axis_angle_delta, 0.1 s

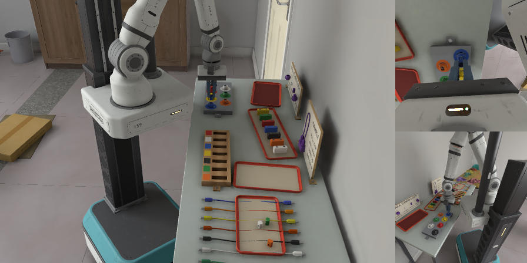R 88 334 77, 1 0 -100, -57 -82 0, 9. Base. Camera 1222 -523 846, -68 47 -56, 57 82 0

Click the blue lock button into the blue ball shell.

position: -0.1 0.2 -0.9; rotation: 0.14 0.27 -0.95 0.9; gripper: 0.0
base: 0.0 0.0 0.0
